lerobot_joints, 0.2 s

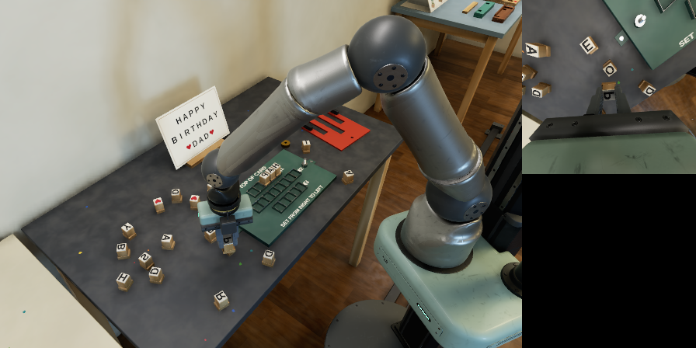R joints 5 31 -22 114 18 38 58, 468 -180 67, 1 0 -100, -99 12 -1, 21. Torso joints 487. Base. Camera 594 367 786, -26 -69 -68, -93 36 0
{"j1.pos": 5.1, "j2.pos": 30.9, "j3.pos": -21.8, "j4.pos": 114.1, "j5.pos": 18.3, "j6.pos": 37.9, "j7.pos": 58.3, "grip.pos": 19, "t1.pos": 486.5, "forward.pos": 0.0, "left.pos": 0.0, "turn_left.pos": 0.0}

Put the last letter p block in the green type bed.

{"j1.pos": 8.1, "j2.pos": 28.2, "j3.pos": -26.7, "j4.pos": 115.4, "j5.pos": 19.0, "j6.pos": 40.8, "j7.pos": 62.6, "grip.pos": 0, "t1.pos": 486.3, "forward.pos": -0.1, "left.pos": 0.0, "turn_left.pos": 0.0}
